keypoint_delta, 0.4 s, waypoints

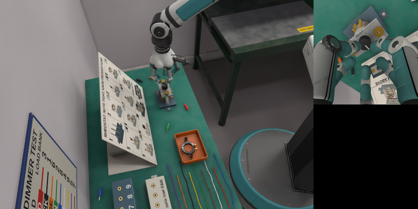R -24 737 730, -1 100 -1, -99 -1 -15, 35, tips 0 -26 146, 24 -8 146, 15 21 147, -15 21 146, -24 -8 146. Camera 884, -6 78 62, 100 7 0

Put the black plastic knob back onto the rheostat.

R544473493522501503478501497t500487500i512496500m507510500r493510500l488497500
